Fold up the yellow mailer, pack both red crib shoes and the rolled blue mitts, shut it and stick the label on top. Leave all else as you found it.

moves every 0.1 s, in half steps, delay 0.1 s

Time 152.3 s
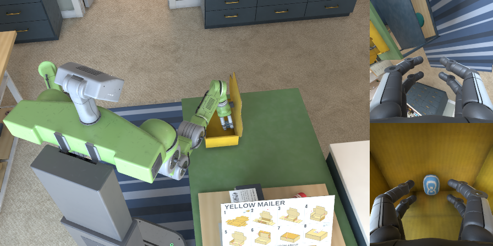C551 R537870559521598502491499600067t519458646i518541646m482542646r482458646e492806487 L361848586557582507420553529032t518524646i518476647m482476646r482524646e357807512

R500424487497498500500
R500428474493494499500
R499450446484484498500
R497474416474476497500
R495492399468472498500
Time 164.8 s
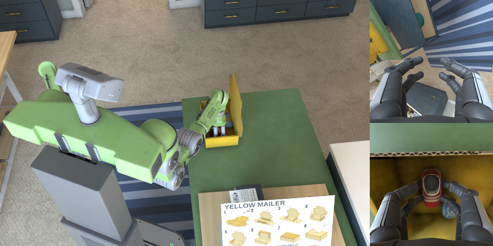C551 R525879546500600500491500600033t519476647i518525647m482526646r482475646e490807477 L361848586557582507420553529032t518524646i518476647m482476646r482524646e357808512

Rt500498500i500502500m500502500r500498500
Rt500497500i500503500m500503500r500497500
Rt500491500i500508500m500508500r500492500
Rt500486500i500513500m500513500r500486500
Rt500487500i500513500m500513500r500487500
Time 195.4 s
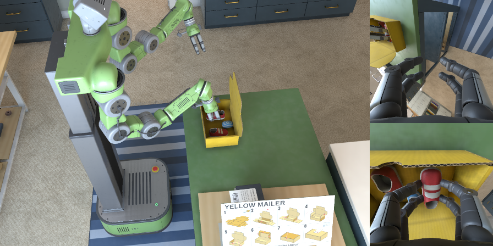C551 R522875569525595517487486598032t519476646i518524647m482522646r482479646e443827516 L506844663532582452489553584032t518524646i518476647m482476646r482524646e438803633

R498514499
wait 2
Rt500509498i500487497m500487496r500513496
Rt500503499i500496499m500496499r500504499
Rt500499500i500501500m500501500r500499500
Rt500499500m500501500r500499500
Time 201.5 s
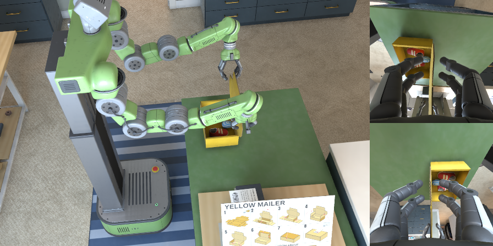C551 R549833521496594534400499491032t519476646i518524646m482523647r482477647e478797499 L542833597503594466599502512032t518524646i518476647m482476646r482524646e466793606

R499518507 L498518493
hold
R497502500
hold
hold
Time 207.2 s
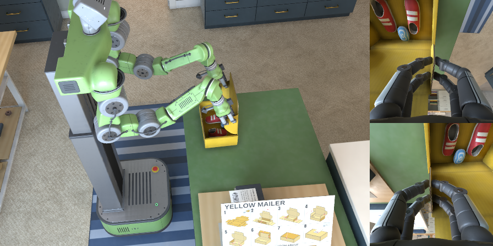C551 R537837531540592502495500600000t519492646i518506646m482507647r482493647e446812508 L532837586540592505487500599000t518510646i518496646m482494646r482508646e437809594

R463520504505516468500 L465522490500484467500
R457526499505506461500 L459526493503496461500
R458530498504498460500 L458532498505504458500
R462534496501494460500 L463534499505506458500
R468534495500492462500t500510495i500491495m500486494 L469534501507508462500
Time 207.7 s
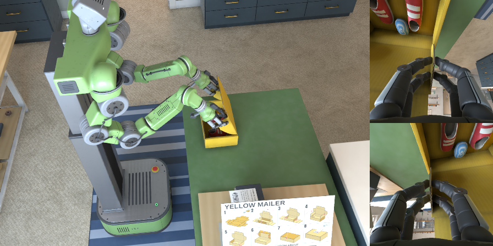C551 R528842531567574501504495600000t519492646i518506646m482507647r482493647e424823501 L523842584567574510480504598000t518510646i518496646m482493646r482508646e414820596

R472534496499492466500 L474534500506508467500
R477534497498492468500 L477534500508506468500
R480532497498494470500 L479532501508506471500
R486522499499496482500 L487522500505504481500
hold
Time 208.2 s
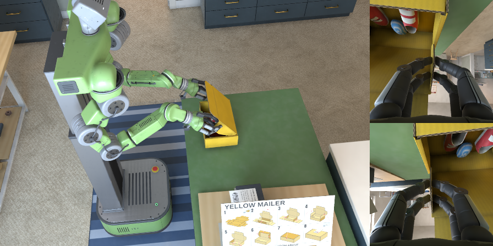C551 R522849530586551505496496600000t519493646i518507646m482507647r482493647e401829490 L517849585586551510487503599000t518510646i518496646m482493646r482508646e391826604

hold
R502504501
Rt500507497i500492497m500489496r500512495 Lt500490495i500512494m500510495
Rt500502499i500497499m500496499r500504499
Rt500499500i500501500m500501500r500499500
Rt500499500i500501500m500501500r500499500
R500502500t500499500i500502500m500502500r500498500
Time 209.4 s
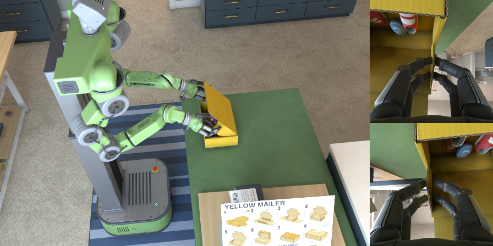C551 R522849530586551506496496600019t519481646i518516646m482517646r482483646e401829490 L517849585586550510487503599000t518510646i518496646m482493646r482508646e391826604

R497500500t500500501
R488494498m500501500
R476488499
R464484497
R458480492497498500500 Lm500510496r500490496
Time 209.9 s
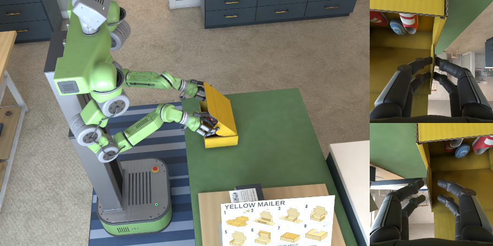C551 R518847530586551506496496600026t519479647i518521647m482521646r482479647e399829488 L517849585586550510487503599000t518510646i518496646m482493646r482508646e391826604

R458484469484488500500
R462490452470478502500
R466482463457466506500
R467468490448456507500
R469456519445450508500e493482502 L500504500e501514498
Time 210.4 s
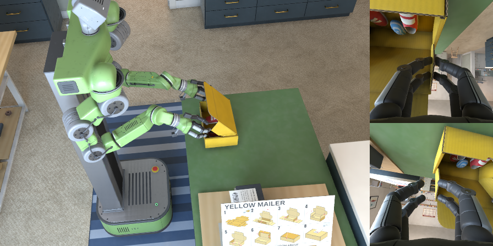C551 R507841522583555509475521595026t519479647i518521647m482521646r482479647e387822484 L517849585586550510487503599000t518510646i518496646m482493646r482508646e391826604

R473450537447446506500
R474448546448444505500
R474446549451442504500
R473446550453440504500
R475448551454440500500
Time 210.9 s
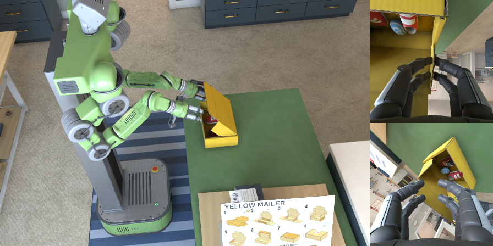C551 R499827533572566520434556550026t519479647i518521647m482521646r482479647e393819484 L517849585586550510487503599000t518510646i518496646m482493646r482508646e391828604

R487454561451446497500
R504462575450458496500
R528480584453482491500
R543498580460504489500
R530502552476508491500
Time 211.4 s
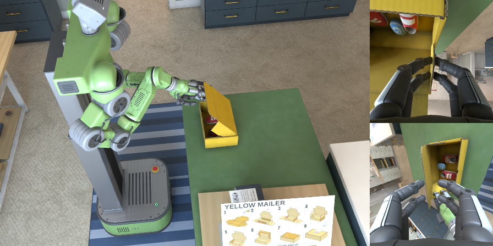C551 R502818554569572509428569495026t519479647i518521647m482521646r482479647e417815498 L517849585586550510487503599000t518510646i518496646m482493646r482508646e391828604

hold
hold
hold
hold
hold
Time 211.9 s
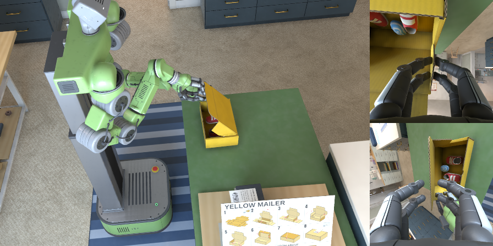C551 R503817556570571506429570494026t519479647i518521647m482521646r482479647e419815500 L517849585586550510487503599000t518510646i518496646m482493646r482508646e391828604

R503504500
hold
hold
Re524554531
Re524554531
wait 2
R515514497499498507500e512500514
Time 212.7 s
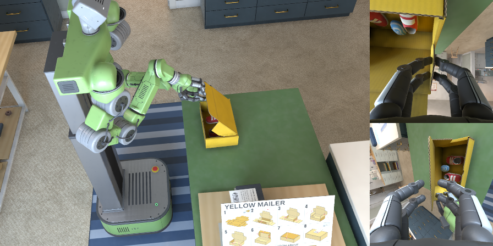C551 R503818556570571506429570494026t519479647i518521647m482521646r482479647e419815500 L517849585586550510487503599000t518510646i518496646m482493646r482507646e391828604

R529522495499496514500e526506525 Le501500498
R530524498e526512525 Le500496500
R523524500500498503500
R517526501
R516522500500500500500
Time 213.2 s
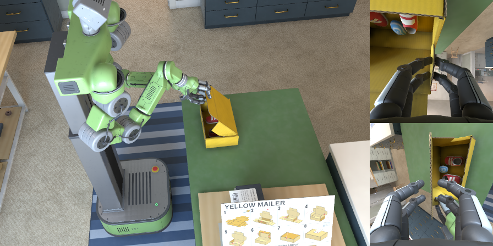C551 R510823555565576507425565492026t519479647i518521647m482521646r482479647e423817504 L517849585586550510487503599000t518510646i518496646m482493646r482507646e391828604

R510514500
hold
hold
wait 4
R499500502
hold
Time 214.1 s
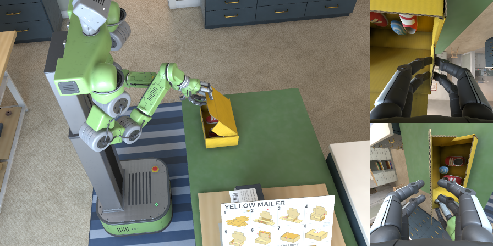C551 R511825556565576507425565492026t519479647i518521647m482521646r482479647e424818504 L517849585586550510487503599000t518510646i518496646m482493646r482507646e391828604

hold
R498502499 Lt500489495i499512494r499491496
Rt500503500i500497500m500498500r500503500
Rt500505500i500495500m500495500r500505500
Rt500505500i500494500r500506500
Rt500505500i500494500m500495500r500506500
Rt500505500i500494500m500495500r500506500
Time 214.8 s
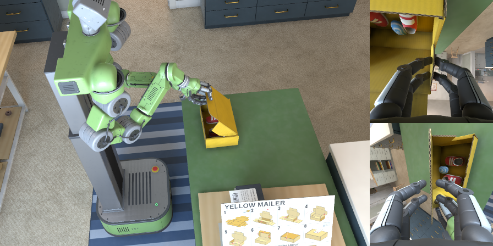C551 R511825556565576507425565492015t519484647i518515647m482517646r482484647e424818504 L517849585586550510487503599000t518510646i518496646m482493646r482507646e391828604

Rt500505500i500494500m500495500r500506500
Rt500505500i500494500m500495500r500506500
Rt500505500i500494500m500495500r500506500
Rt500505500i500494500m500495500r500506500
Rt500505500i500499500m500495500r500501500
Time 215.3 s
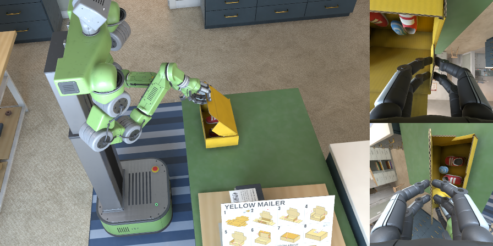C551 R511825556565576507425565492001t519492647i518508648m482510647r482492648e424818504 L517849585586550510487503599000t518510646i518496646m482493646r482507646e391828604

Rt500500499i500499499m500495500
Rt500503498i500493497m500497498r500506497
Rt500507497i500488495m500493496r500512495
Rt500511496i500484493m500489494r500516493
Ri500484493m500488495r500516493
Rt500510495m500488494
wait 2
Lt500495498i500506497m500505498r500496498
L498502499t500499500i500501500m500501500r500499500
Lt500501500i500499500m500499500r500501500
Lt500502500i500498500m500498500r500502500
Li500498500m500498500r500502500
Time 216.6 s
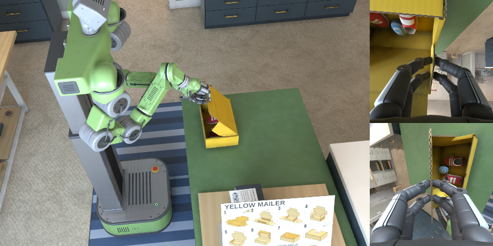C551 R511825556565576507425565492000t519494646i518507647m482507646r482493647e424818504 L517849585586550510487503599001t518512646i518495646m482492647r482509647e391828604

Lt500502500i500497500m500497500r500503500
Lt500509500i500487500m500490500r500509500
Lt500514500i500482500m500485500r500515500
Lt500518500i500478500m500481500r500519500
Lt500519500i500479500m500480500r500520500
Lt500519500i500480500m500480500r500519500
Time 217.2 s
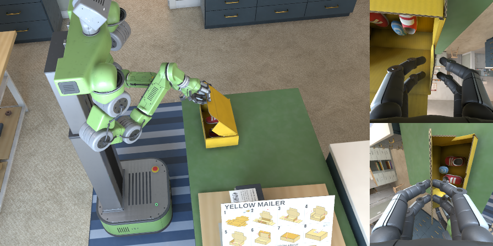C551 R511825556565576507425565492000t519493647i518507647m482507646r482493647e424818504 L517849584586550510487503599032t518526646i518478646m482477647r482523646e391828604

Lt500516500i500482500m500483500r500517500
Lt500508500i500488500
Lm500494500
hold
hold
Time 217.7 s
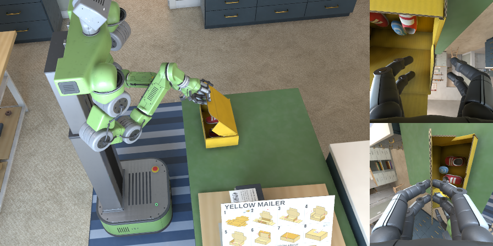C551 R511825556565576507425565492000t519493647i518507647m482507646r482493647e424818504 L517849584586550510487503599076t518546646i518454646m482455647r482545647e391828604

L490496500
L476488499
L462480496
L456474498500500503500
L457472519501492508500
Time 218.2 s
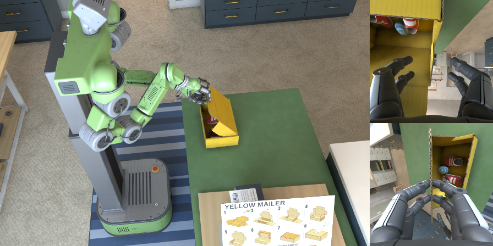C551 R511825556565576507425565492000t519493646i518507647m482507646r482493647e424818504 L510845584586551510487503599076t518546646i518454646m482455647r482545647e386825607

Re508504506 L469472549504478518500
L480472571504468527500
L483472579506466531500
L498478570507474533500
L521482550502488540500
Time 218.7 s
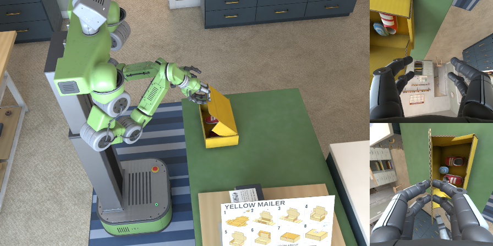C551 R511825556565576507425565492000t519493647i518507647m482507646r482493647e424819505 L504838602567568530465493593076t518546646i518454646m482454647r482545647e392821602

L540484527495504542500
L551490507490518538500
L555494495487526536500
L556496491484528533500
L556496488481528531500
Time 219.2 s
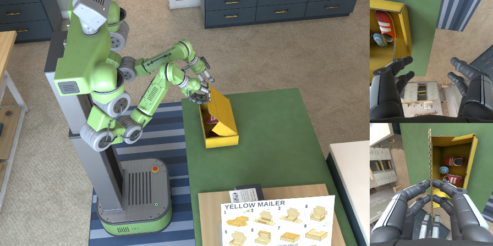C551 R511825556565576507425566492000t519493647i518507647m482507646r482493647e424819505 L517836604542590514484492598076t518546646i518454646m482454647r482545647e421812597

L556498488479530529500
L555502482477532525500
L555510475474530523500
L554520461469528519500
L551530439466524514500
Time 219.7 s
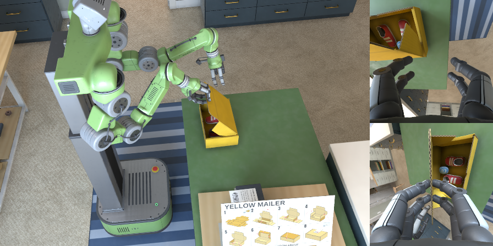C551 R511825556565576507425566492000t519493647i518507647m482507646r482493647e424819505 L531836598521597487509511599076t518546646i518454646m482454647r482545647e442802600

L548542423467520510500
L544548415467516507500
L544550412465514505500
L544552412465514505500
L543554414465512503500
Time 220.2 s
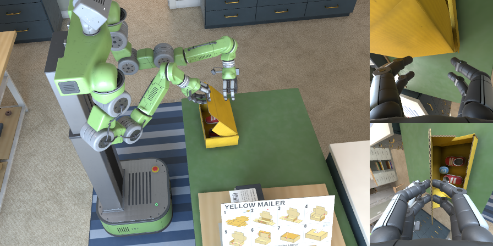C551 R511825556565576507425566492000t519493647i518507647m482507646r482493647e424819505 L544847576506589455524542587076t518546646i518454646m482454647r482546647e461799600

L544554412465512503500
R494510498501500493500 L531548432473510502500
R487518497503500480500 L506536467487504497500
R481524498504500470500 L486530489495502496500
R478526498503500464500 L481524495
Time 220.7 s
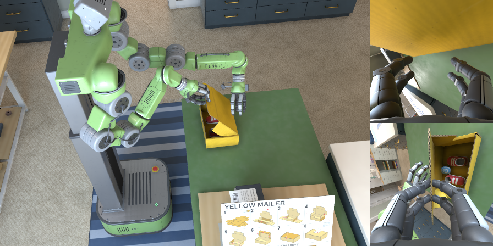C551 R510827555574566508434575493000t519493647i518507647m482507646r482493647e418823499 L550858560499577436531561573076t518546646i518454646m482454647r482546647e474801599

R481526498504500462500 L482518496500500497500
R484528498504500462500 L487512497501500498500
R486530499504500460500 L491506498
R488530498504500457500
R493534499505500455500m500490496
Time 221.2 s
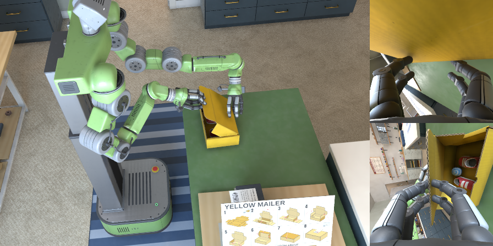C551 R506832555592539509461592497000t519492647i518506647m482507645r482493647e411829487 L547860560500577436532561573077t518547646i518454646m482454647r482546647e471803598

R497540500505500455500
R500544503504500457500 L497504500t501498501
R503546502504500457500i500488494m500492497 Lt502496501
R509550505504498460500i500487494m500490497 Lt502494501
R516550505504498460500 Lt502492500
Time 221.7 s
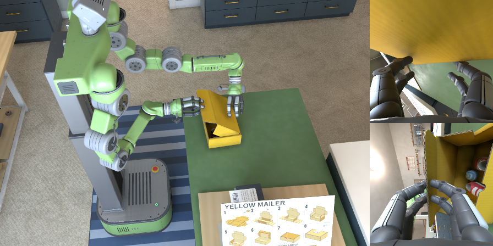C551 R505840554599495510505600501000t519490647i518504646m482504644r482491648e409836480 L548859560501577436533560573081t517552647i518454646m482454647r482546647e471803598

R522548507504500462500 Lt503490500
R525544507503500464500 Lt502493500i500502500m500501500r500499500
R521532506503500474500t500511495i500486493m500489494 Lt501492500i500508501m500507500r500493500
R510516503502500488500 Lt500490499i500515500m500513499r500487499
R503506502t500510496i500484492m500487493 Lm500511499r500489499
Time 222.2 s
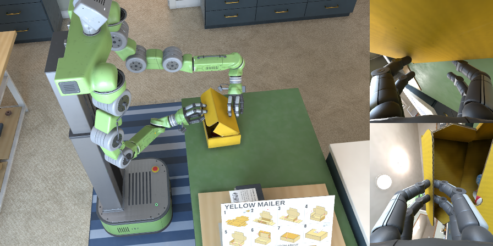C551 R509848555595469510531595504000t519492646i518506647m482506646r482491647e411842488 L548859560500576436532561572080t518549647i518452646m482458647r482542647e471803599

Li500511500m500504500r500496500
Lt500493500i500506500m500497500r500503500
R502504501499498507500t500505498i500492496m500493497r500509497 L493510499t501495500i500503500m500493500r500507500
R503504500498498516500t500500499i500499500m500499500r500501500 L494510501i500502500m500493500r500507500
R503506500497498520500t500499500i500501500m500501500r500499500 L494508501503498500500t501496500i500502500
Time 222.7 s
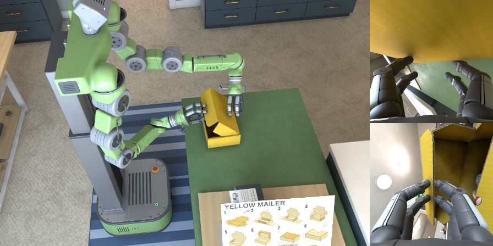C551 R509848555596473511527596503000t519492647i518508648m482508646r482491648e411841487 L548860560500576435532561572076t518547646i518455646m482460646r482540646e471803599

R502506501498498522500t500498500i500501500m500501500r500499500 L496508502501498498500i500502500m500497500r500504500
R500504500498498522500t500498500i500502499m500502499r500499499 L496508502t500498500i500502500m500498500
R501506498498496522500t500498500i500502499m500502499r500498500 L498508503502498501500i500502500m500498500
R503506500497496520500t500492500i500511499m500509500r500492499 L498506503
R503506500495496522500t500486499i500514499m500514500r500487498 L498506506501498498500t501499500i500502500
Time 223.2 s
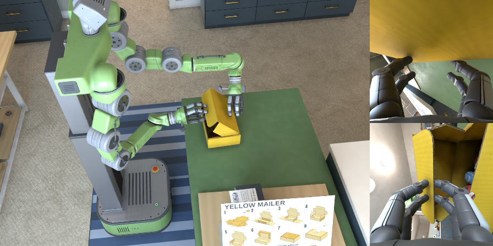C551 R509849555599492514508600501010t519486647i518511647m482512646r482485648e408838483 L548860561502576436531561573076t518546646i518454646m482457646r482543646e470804599

R500508500497498523500t500481499i500516500m500516501r500483498 Lm500499500
R496508499497500526500t500483499m500511500r500485498 L496506502501502498500
R494510501496500528500t500488499i500506500r500490499 L494506501501504498500r500501500
R494512501496500528500t500496500i500497500m500498500r500496500 L494506501502504497500
R493514499496500528500t500508499i500488497m500489497r500511499 L492506501502504497500
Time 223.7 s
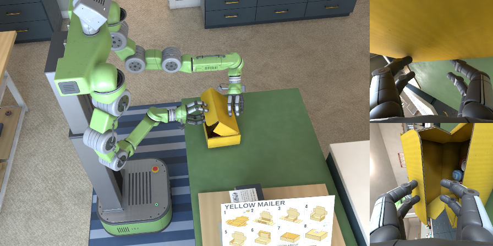C551 R508852555598513514487599498046t519464645i518527647m482527646r482465645e407836481 L548860561503576436533560573076t519545646i518454646m482456646r482544646e470804599

R494514501496500530500t500511500m500489498r500514500 L492506501500504497500
R494516501497500526500 L492508501501506496500m500499500
R496520502496500518500t500505500i500500499m500499499r500511499 L494506501501508496500
R496522502497500513500t500505499i500500499m500499499r500512498 L493506499501508496500
R497524500498500512500t500498501i500512502m500511502r500501501 L493506499501508496500
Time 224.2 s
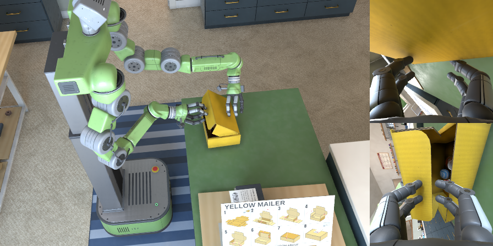C551 R507856555594533514468595496025t519475645i518516644m482516644r482474645e407833481 L547860561503577436539558571073t518545646i518455646m482455646r482544646e469805599

R499522502498500512500i500511503r500498502 L493506499501508493500t500501500i500499500m500499500r500502500
R500520500497500513500t500497502r500494502 L492506501499506494500
R500516500498500516500 L492506501501506496500t500502501i500498501r500502501
R500516500498500516500 L492506501502508494500
R499516502498498516500 L492506501501510493500m500499500
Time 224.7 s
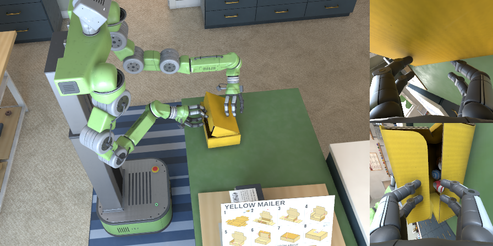C551 R506860555589543513457590494039t519472647i518527647m482526646r482473647e407832482 L546860561503577436546556569076t518546647i518454646m482455646r482546646e467806599

R499518502498498516500r500501500 L490508500501512493500
R497518500499500514500r500501500 L490508500500512490500t500499499
R494520501498500512500 L489508501502514488500
R493520499500500510500 L488508503502516488500
R492516501500500510500 L488508503502516488500i500501500
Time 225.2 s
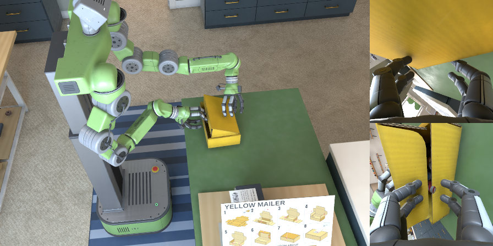C551 R504866554583554512446584492037t518474647i518527647m482527646r482473647e408831484 L544860561503576436559550563078t518546646i518452647m482454646r482547647e465808599

R483510499498500509500 L489508501502516488500
R471502498 L490508503502514488500i500502500
R458492495t500497501 L490510503502512488500
R445484492t500499500 L488508503502514488500i500504500
R454482494 L488510503503512490500i500506500
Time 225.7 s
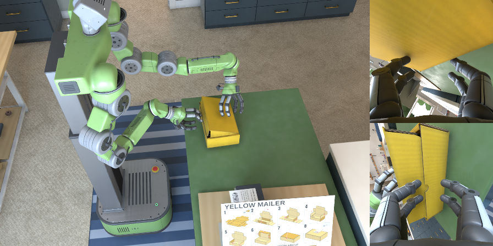C551 R495865553581557512443582492039t519472647i518527647m482527646r482473647e407829478 L542861562503576435571544555080t518546646i518450646m482454646r482547647e464810599

R477490497 L493508502502508494500i500507500
hold
Li500507500
L499508502501500498500i500508500
Li500509500
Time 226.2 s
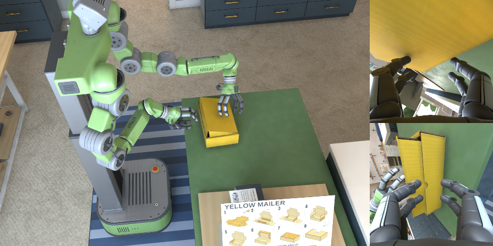C551 R492863553581557512443582492039t519473647i518527647m482527646r482473647e407828477 L542861562502577436574542553080t518546646i518450646m482454646r482547647e463811599

hold
Li500511501
R500500497502500501500 L498506503
R504486485505500507500e485504496 L493508505501506493500i500512501e497498500
R510470472508500512500 L487510507502514488500
R512462466509502515500e469500504 L481512508501516486500i500510500e492500501
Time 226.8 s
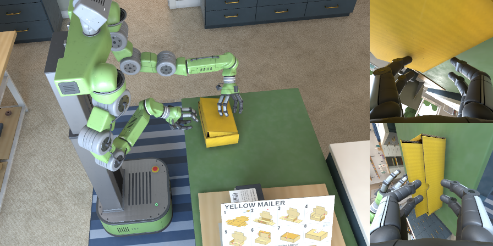C551 R494860549578561514439579494039t519473647i518527647m482527646r482473647e404828476 L541861562502576436578539549074t518546646i518456647m482454646r482547647e462811600

R514462463509502515500 L483510509502516484500
R525468456509502517500 L483510509503514487500i500505500
R541474448508504519500 L485510509502514488500i500503500
R552482444508504519500 L489516507502512488500i500501500
R553490450508504516500 L493516505502510491500i500499500
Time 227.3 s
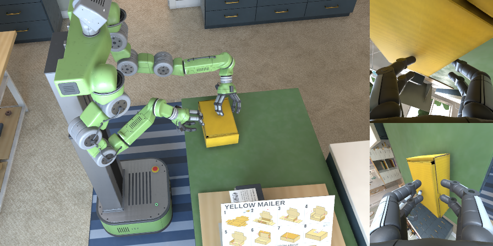C551 R501852538568571517428569502039t519473647i518527647m482527646r482473647e397827482 L538862564503577436586530540070t518546646i518460647m482454646r482547647e459812600

R531498471 Li500498500
Li500497500
Li500497500
hold
R497502500500500500500 L498500499500500500500i500497500
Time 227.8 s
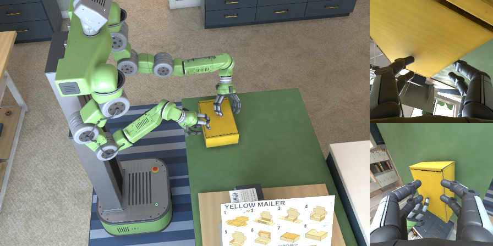C551 R506851533565574518424565504039t519473647i518527647m482527646r482473647e398827490 L537863565503577436588528537073t518546646i518457646m482454646r482547647e459813600

Li500497500
L500500500
hold
R498500499
R515498484502502504500 L497504500500502497500e500486500
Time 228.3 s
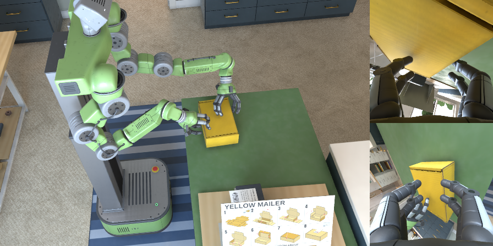C551 R506851533565574518424565504039t519473647i518527647m482527646r482473647e399827490 L538863565503577436588528537076t518546646i518454646m482454646r482547647e459813600

R544494458506504515500 L499512502499506494500e500492500
R549494454508504516500e557506540 L499514502501506493500e502496501
R525498474e535510520 Le500504500
Re515504504 Li500502501
hold
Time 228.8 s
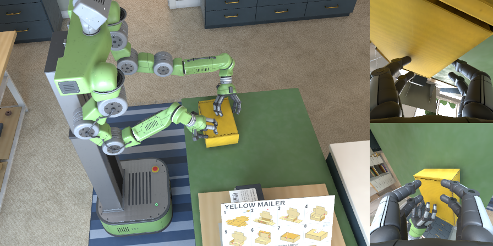C551 R514850525558579520419558509039t519473647i518527647m482527646r482474647e406827496 L538864565503576436590525535079t518546646i518451646m482454646r482547647e459812600

Li500504501
Li500504501
Li500504501
R500502503
hold
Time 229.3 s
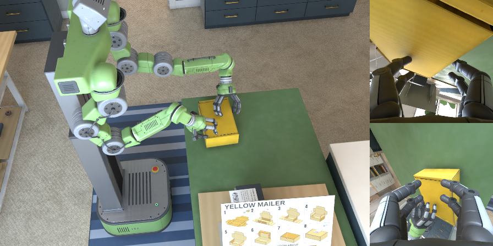C551 R514850525559579520419558509039t519473647i518527647m482527646r482474647e406827496 L538864565503576436590526535078t518546646i518452646m482454646r482547647e459812600

Li500505501
hold
Li500506501
R501504498502504501500t500503500i500497500m500498500r500503500 L497506500t500497500i500505500m500503500r500498499
R518506484510522503500t500506500i500495500m500496500r500505500 L497486500t500491500i500509500m500509500r500492500
R536506467519542502500i500495500r500505500 L498464503501500498500t500488500i500512500m500512500r500488500
R542506460524552501500t500504500i500496500m500496500 L500446513506492502500t500500501i500512500m500512500r500488500
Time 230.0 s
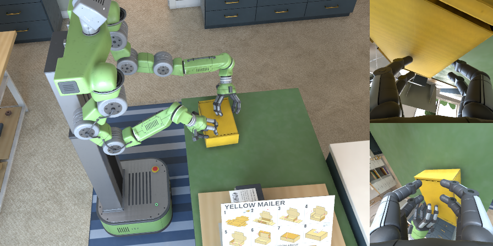C551 R516851524559579518419557516034t519475647i518525647m482525646r482476647e408827497 L537863565503577436590526535071t518543646i518456647m482457646r482544646e459812600

R544508458526552500500t500505499i500493498m500494499r500507498 L503446525514480508500t500504500i500512500m500512500r500488500
R543508455527552498500t500501500i500499500m500498500r500501500 L505458542523464516500i500512500m500512500r500488500
R543508455530552498500 L506476556528452520500i500512500m500512500r500488500
R543506452531550496500m500501501 L509484563529444518500i500512500m500511500r500488500
R543506450533548493500t500499500 L510488564530442516500t500489499i500510497m500509497r500490497
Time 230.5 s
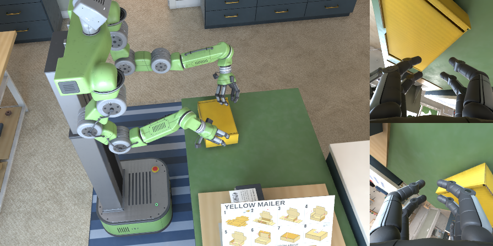C551 R529852512565576508439545565024t519480647i518520646m482520646r482480646e414828498 L539851574509586450575527560053t518543646i518474647m482475646r482526647e457806600

R541506448535546492500 L510490564530440511500t500497500i500502500m500501500r500498500
R541506448535544492500 L510492561528440507500t500494500i500501500m500501500r500499500
R541504445537542491500 L510490561526438503500t500493500
R537504450535538492500 L508490557524442499500t500488501m500501501
R522504469522524495500 L504496537516464500500t500488500
